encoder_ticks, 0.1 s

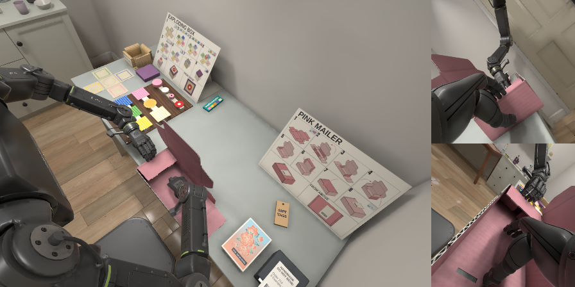R joints 24 36 -65 93 69 -45 -51, 361 -59 13, 1 3 -100, 4 100 3, 81, tips 13 -11 103, 18 89 104, 4 90 105, -10 90 102, -23 87 86. L joints 29 51 -76 83 -28 50 59, 350 129 64, -5 -58 -81, -3 81 -58, 41, tips 13 -12 105, 18 -66 105, 3 -66 105, -10 -67 102, -23 -69 92. Torso joints 861. Base. Camera 218 -381 858, 41 39 -82, 74 -67 5
2323,2458,1309,3110,2829,1537,1467,81,13,-11,103,18,89,104,4,90,105,-10,90,102,-23,87,86,2383,2629,1187,2987,1732,2617,2722,41,13,-12,105,18,-66,105,3,-66,105,-10,-67,102,-23,-69,92,861,0,0,2048

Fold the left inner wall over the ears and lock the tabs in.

2324,2449,1304,3092,2826,1534,1467,73,14,-5,104,17,89,104,3,90,106,-10,90,102,-24,88,86,2390,2625,1178,2986,1722,2607,2735,26,13,-12,105,17,-64,105,4,-55,104,-10,-67,102,-23,-70,92,860,0,0,2048
